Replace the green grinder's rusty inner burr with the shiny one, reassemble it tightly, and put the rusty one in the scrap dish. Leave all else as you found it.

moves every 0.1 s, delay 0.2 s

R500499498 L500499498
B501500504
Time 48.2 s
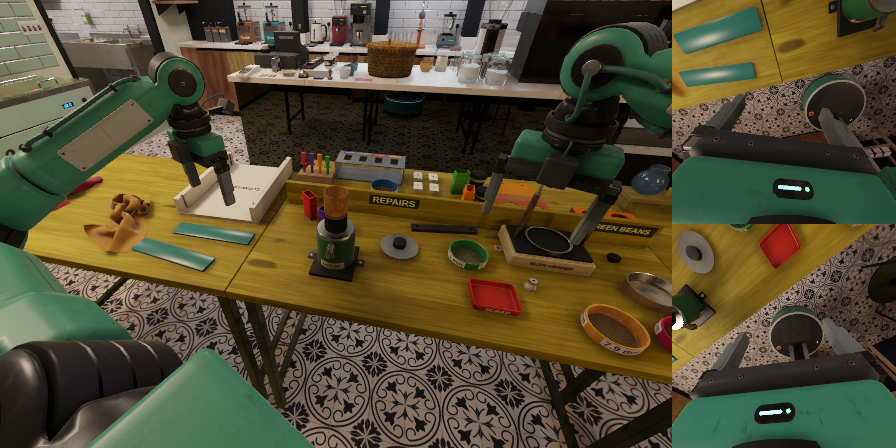C538 R576569336501600500580499440110e623528256 L438581377500600501580501439110e372566324 E537538

B505500514
B510500528
B515501542
B518501554
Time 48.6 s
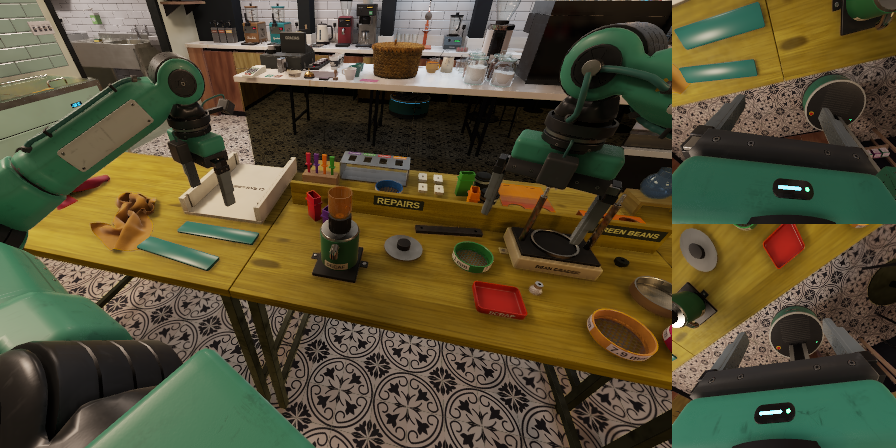C538 R576569336501600500580499440110e623528255 L438581378500600501580501440110e373566326 E537538

L500499500 B521501563
B524501570
B525502574
B525502575
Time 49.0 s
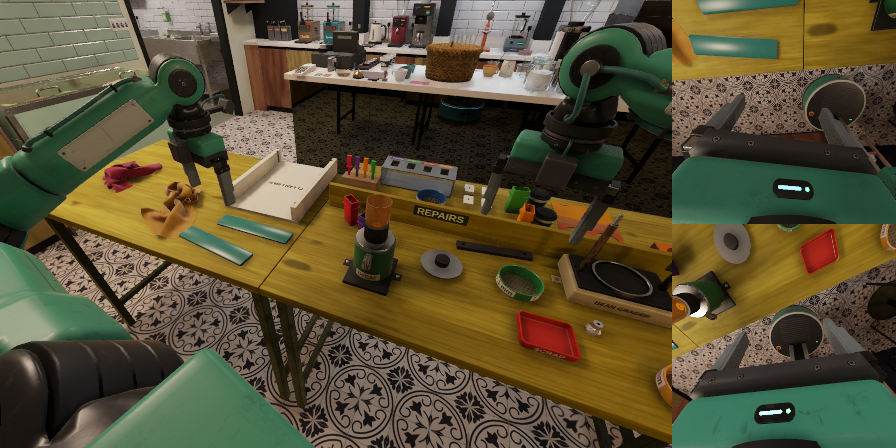C538 R575569336501600500580499440110e623528256 L438581378500600500580500440110e372566324 E537538

B524502572
B523501567
B520501559
B517501549
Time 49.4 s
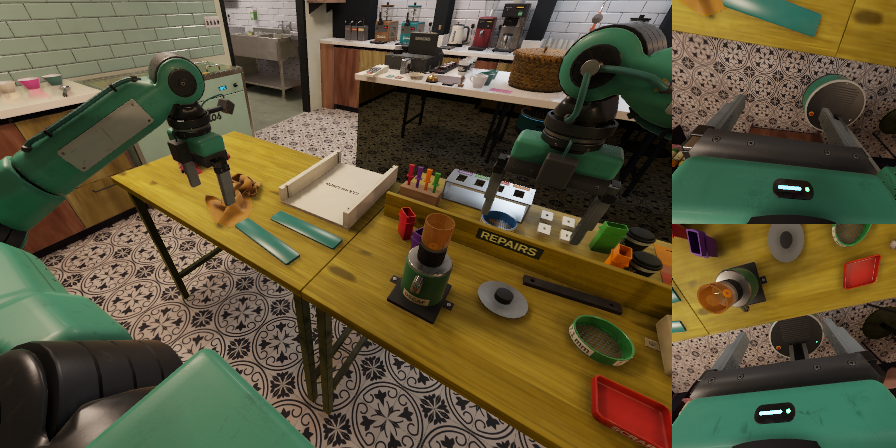C538 R575569336501600500580499440110e623528252 L438581378500600500580500440110e374566326 E537538

R501499498 B512501537
B507500523
B503500510
hold
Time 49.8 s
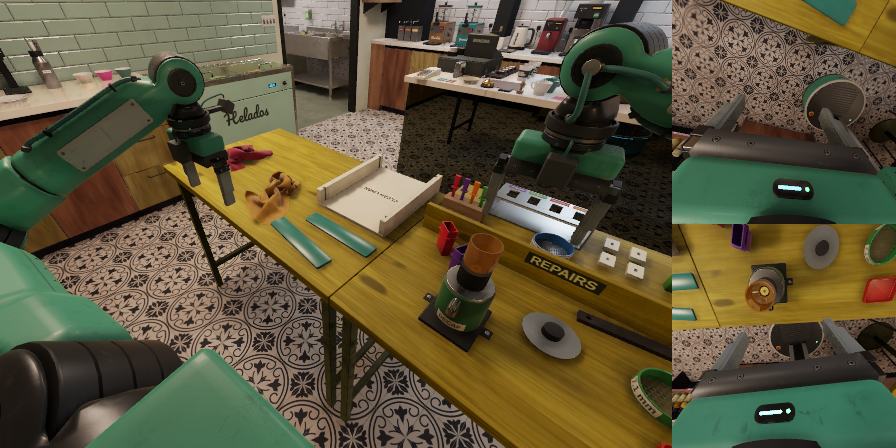C538 R576569336501600500580499440110e623528254 L438581377500600500580500440110e373566325 E537538

hold
hold
hold
hold
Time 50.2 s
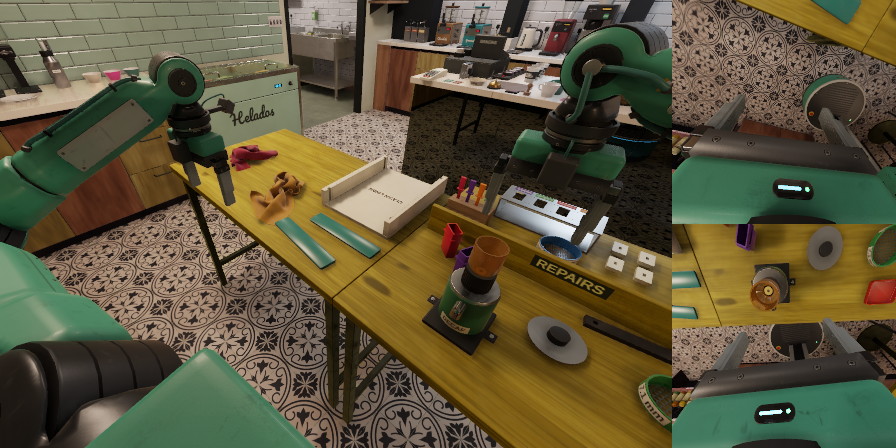C538 R576569336501600500580499440110e623528256 L438581378500600501580501440110e372566325 E537538

hold
hold
E490501
E466504
E433509
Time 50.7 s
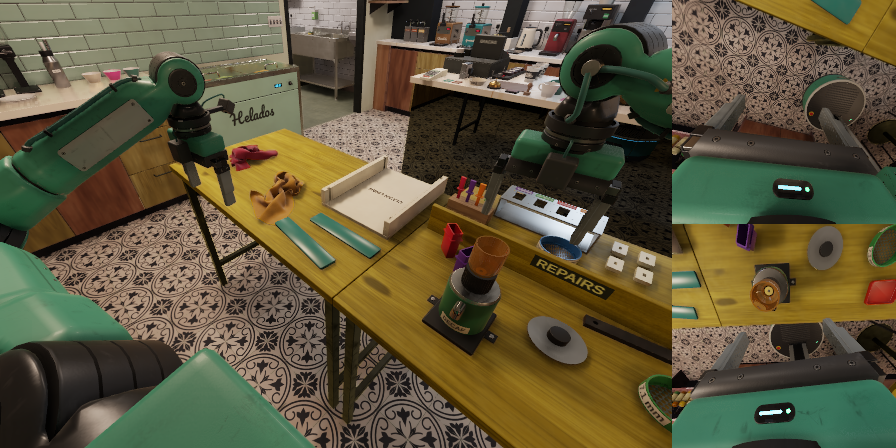C538 R576569336501600500580499440110e623528257 L438581377500600501580501440110e372566324 E537538

E401513
E379516
E373517
E384516
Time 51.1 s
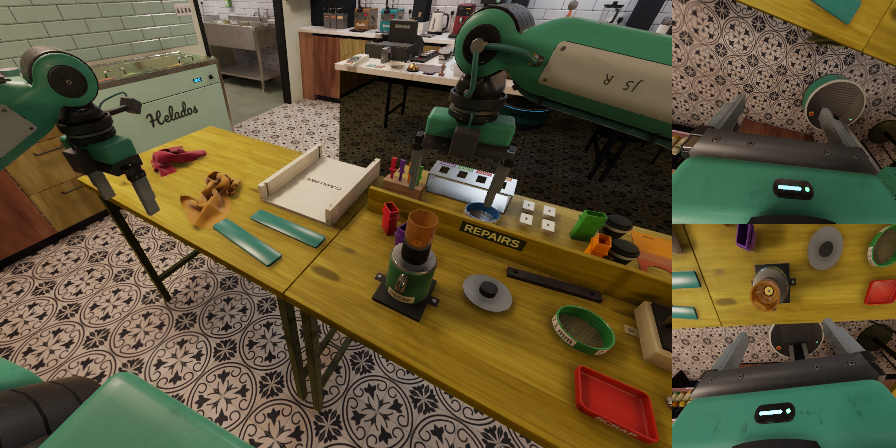C540 R549569350501600500591499459110e613527283 L406580360500600501591501459110e354565293 E524539

E410512
E446507
hold
hold
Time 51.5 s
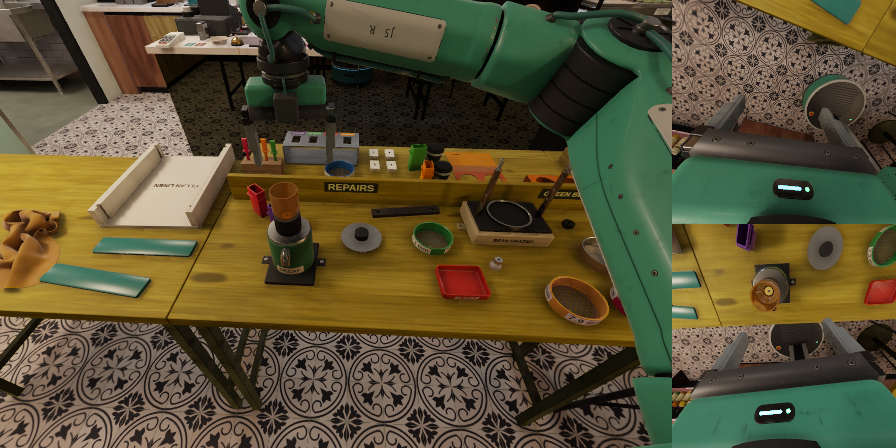C544 R480567358501600500599499511110e569525333 L352578293499600500599501511110e341564209 E493544

hold
hold
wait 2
R498499501500520500465
R494499504499540501500
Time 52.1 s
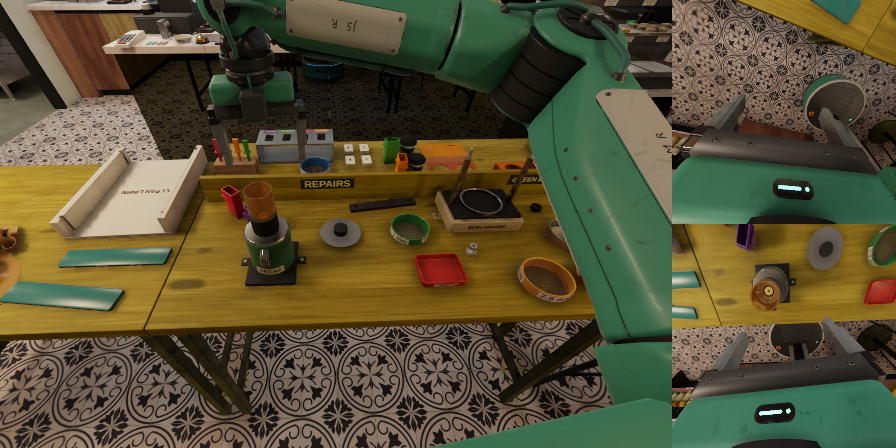C544 R472567357501600500599499517110e563525337 L348578285499600500599501517110e342564200 E490544

R493499505500547501500
R493500504500548500500
R494499504500548500500e489490496
R494499504500548500500e489489495
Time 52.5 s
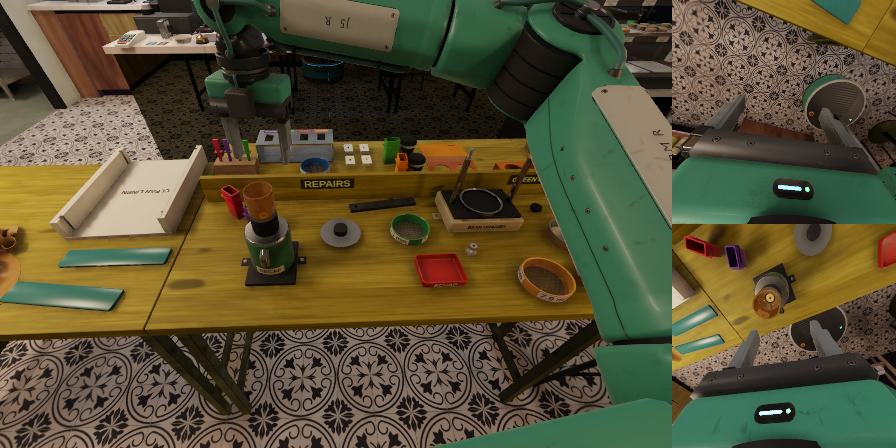C544 R470567359500600500596500471075e561524336 L348578285499600500599501517110e342564200 E490544

R495500504500548500500
R495502504500548500500
R496503503500548500500
R497504502500548500500
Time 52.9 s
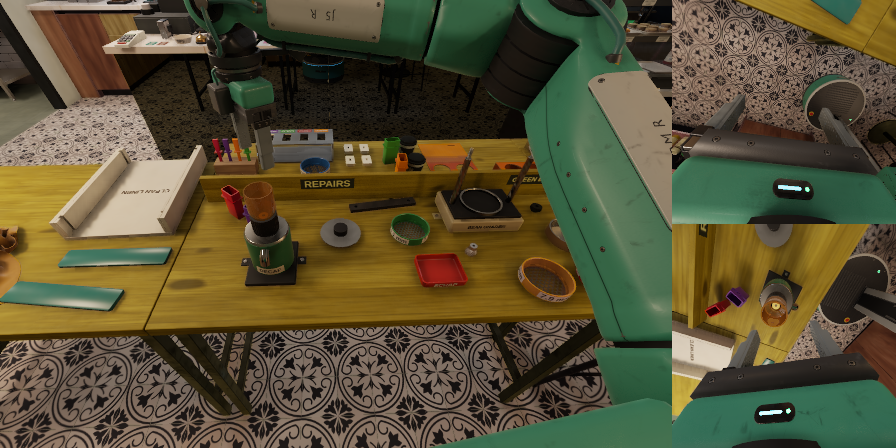C544 R467567361500600500553500415075e557519334 L348578285499600500599501517110e342564200 E490544

R497505502500548500500
R498506501500548499500e490493496
R499507501500548499500e492492495
R499507500500548500500e493493496
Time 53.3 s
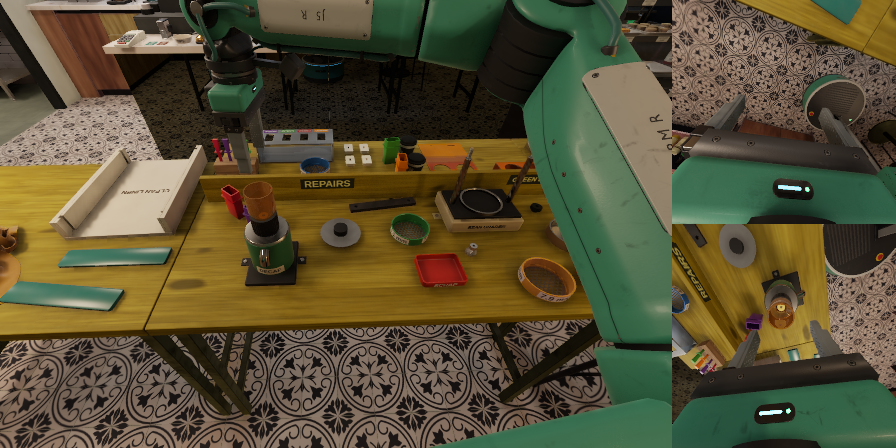C544 R465569362500600500485500401075e555517333 L348578285499600500599501517110e342564200 E490544

R499507500500548500500e494494496
R500507500500548500500e493494496
R500507500500548500500e493493495
R500507499500548499500
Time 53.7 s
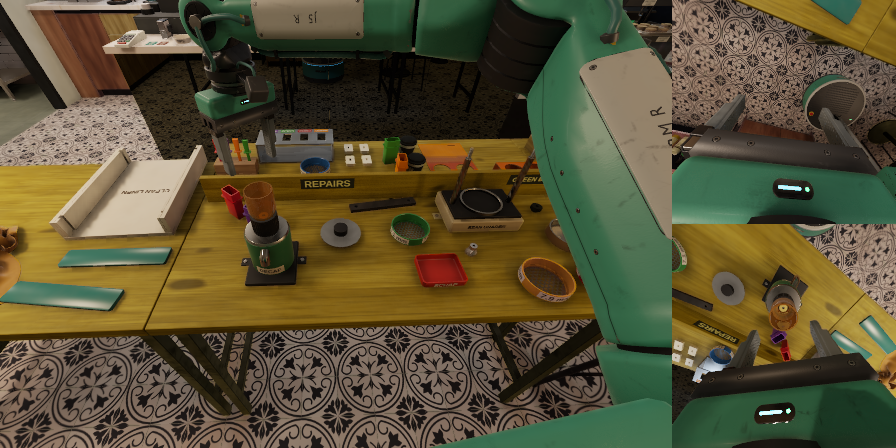C544 R464572363500600500430500429075e552513331 L348578285499600500599501517110e342564200 E490544

R500507499500548499500
R500507499500548500500
R501508499500548500500
R502508499499548499500
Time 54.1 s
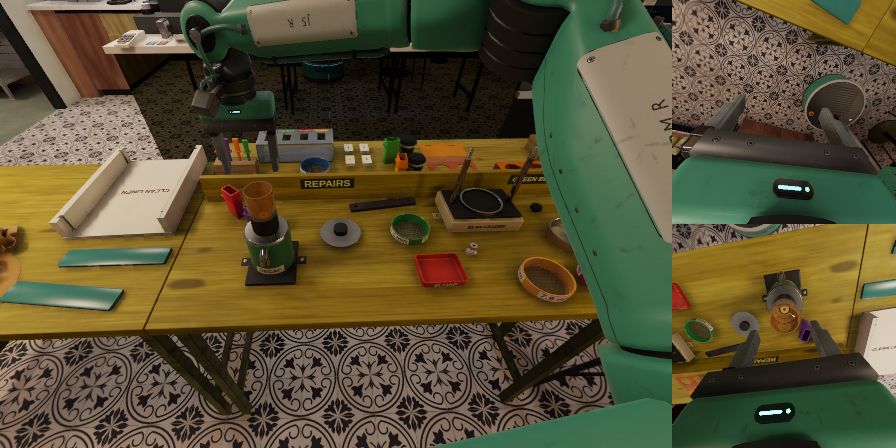C544 R463576364501600500400501501075e550510329 L348578285499600500599501517110e342564200 E490544

R501507499499548499500
R500508499500548499500
R501509499500547499500e488490492
R501508499500544499500
